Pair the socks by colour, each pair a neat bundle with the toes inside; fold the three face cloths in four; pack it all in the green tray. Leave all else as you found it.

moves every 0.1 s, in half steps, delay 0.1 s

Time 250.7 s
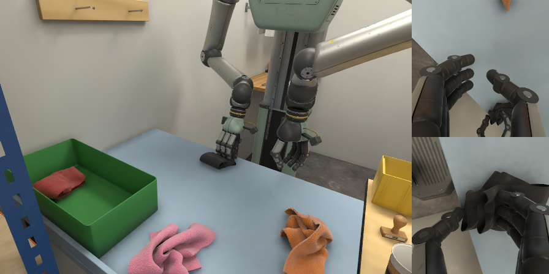C526 R529622463487598483441478423047t500467645i523532647m500532646r477531646e509545553 L568600413500600500406500467018t500518645i523483647m500483646r477483647e621492377

R499498498503502498500t500505499i500497500m500497500r500498500
R498498497t500502500i500499500m500499500r500499500
R498500497500500500500t500504500i500496500m500496500r500496500
R498500497497500502500t500504500i500495500m500495500r500495500
R496500498495500503500t500505500i500495500
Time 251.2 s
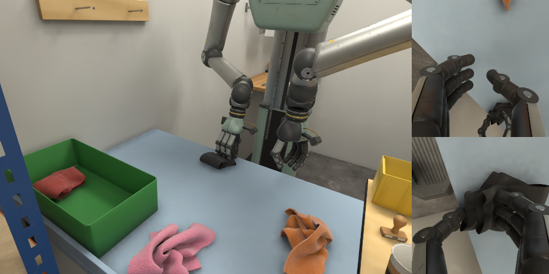C526 R528622462487598484440479423041t500470645i523529647m500529646r477529646e510545552 L568600413500600500406500467018t500518645i523483647m500483646r477483647e621492377

R497500499t500505500i500495500m500496500r500495500
R499500498497500502500t500504499i500498500m500499500r500499500e488498495
R499500498495500503500t500509497i500495499m500496499r500495499
R499500498493500504500t500502500i500498500m500498500r500498500
R499500498493500504500t500503501i500496501m500497501r500496501
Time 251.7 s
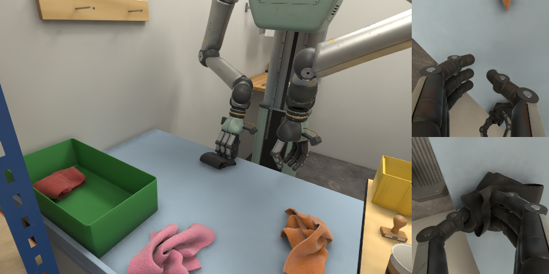C526 R527622461484597480441474424029t500477644i523523646m500523646r477523646e507544551 L568600413500600500406500467018t500518645i523483647m500483646r477483647e621491377

R499500498494500506500t500501502i500496501m500497501r500497501
R499500498494500506500t500503501i500496500m500497501r500496501
R499502498492500507500t500504500i500494500m500496500r500495500
R500502500491500508500t500505500m500495500r500495500
R497500499491500508500t500505500i500495500m500495500r500494500
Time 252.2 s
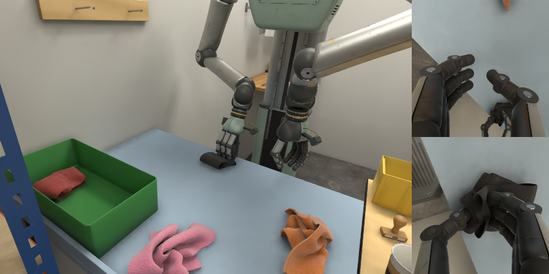C526 R527622460479594473442466426021t500480645i523518647m500519646r477518647e503544549 L568600413500600500406500467018t500518645i523483647m500483646r477483647e621491377

R497500499491500505500t500505500i500495500m500495500r500495500
R497500499493500504500t500502499i500498499m500499499r500498499
Rt500508497i500495498m500496498r500496498
Rt500502500i500498500m500498500r500499500
Rt500502499i500499500m500499500r500499500
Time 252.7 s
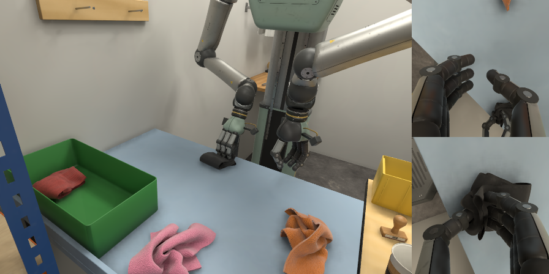C526 R526621459475591468444459428014t500483645i523513646m500515646r477513646e502544548 L568600413500600500406500467018t500518645i523483647m500483646r477483647e621491377

Rt500507497i500496499m500496499r500496499
Rt500515493i500491497m500492497r500492497
Rt500518492i500490496m500490496r500490496
Rm500491497r500492497
hold
Rm500490497r500493498
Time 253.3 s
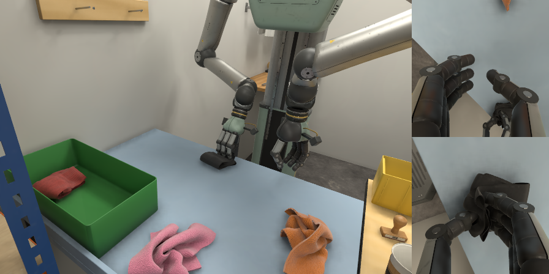C526 R526621459475591468444459428007t500490642i523508645m500515646r477509645e502544548 L568600413500600500406500467018t500518645i523483647m500483646r477483647e621491377

hold
hold
hold
Ri500494498
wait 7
R501496502
R500490500
R497482499500498500500
R496478498m500489496
R493472492499500498500i500495498
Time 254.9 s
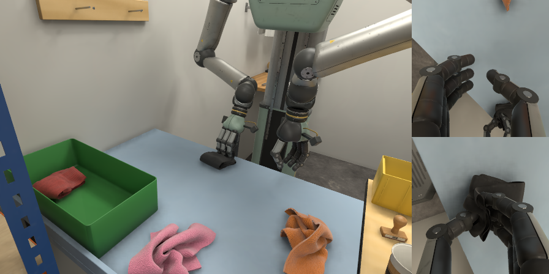C526 R525619459475591468444459428007t500491642i523506645m500515646r477508645e502544548 L568600413500600500406500467018t500518645i523483647m500483646r477483647e621491377

R491470489t500513494r500494497
R487470487497500499500
R486470485497498499500
R486470485
R484468481m500488496r500494498e480498482
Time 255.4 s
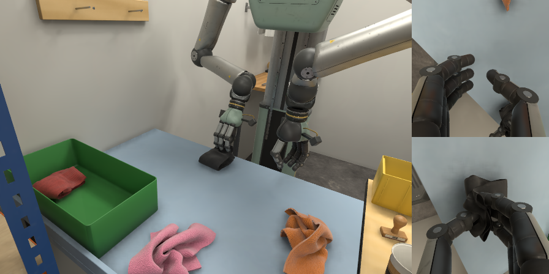C526 R522611455476591466444459428007t500491642i523505644m500515646r477508645e498544546 L568600413500600500406500467018t500518645i523483647m500483646r477483647e621491377

R482468481497500499500e479496484
R480470482497498499500
R477468481
R471466475497498499500i500496498
R464466470497498499500
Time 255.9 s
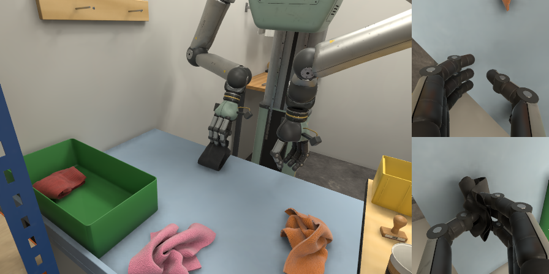C526 R517603449477591464445458428007t500491642i523505644m500515647r477508645e493543543 L568600413500600500406500467018t500518645i523483647m500483646r477483647e621491377

R458464469497498499500
R455464467497498499500
R449464465495498499500
R447466466
R446468467497498499500
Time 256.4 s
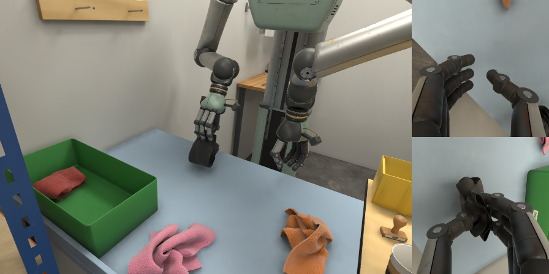C526 R504594440479590462446457428007t500491642i523505644m500515647r477508645e502544548 L568600413500600500406500467018t500518645i523483647m500483646r477483647e621491377

R442468465496498500500
R441472467496498500500
R442474469498498501500
R444478473499500503500
R442478474500500504500
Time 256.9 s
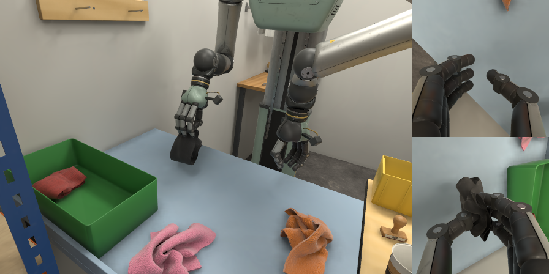C526 R489586431481589460447456428007t500491642i523505644m500515647r477508645e523549541 L568600413500600500406500467018t500518645i523483647m500483646r477483647e621491377

R442478476500500504500
R440478477500500504500
R439480480500500504500
R439482480500498504500
R435482481500500504500
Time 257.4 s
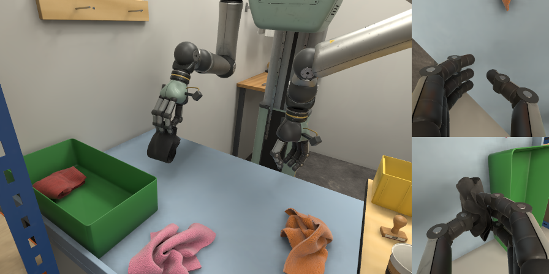C526 R472581424478589460449455427007t500491642i523505644m500516647r477508645e524551528 L568600413500600500406500467018t500518645i523483647m500483646r477483647e621491377

R433484482500500504500
R431484483
R435486485502500503500
R442488488500500504500
R451492492500500504500
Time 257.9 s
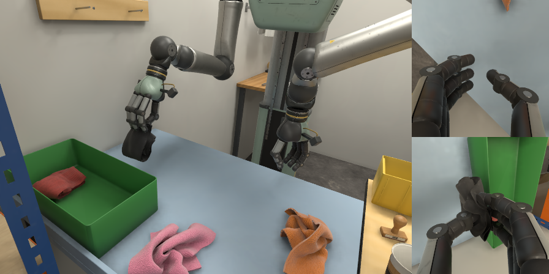C526 R454578419475589461451454426007t500491642i523505644m500516647r477508645e520550514 L568600413500600500406500467018t500518645i523483647m500483646r477483647e621491377

R464494494
R480494498
hold
hold
hold
